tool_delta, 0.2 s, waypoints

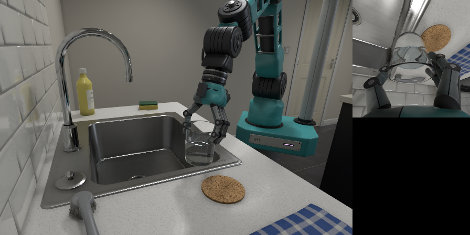R 64 203 482, -21 94 -27, 78 0 -62, 71, tips 0 -45 122, 19 38 123, 0 41 123, -19 37 123. Camera 1226, 0 32 95, 100 -2 0

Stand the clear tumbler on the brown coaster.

R495545502497500492485t500517500i500489499m500487500r500490499
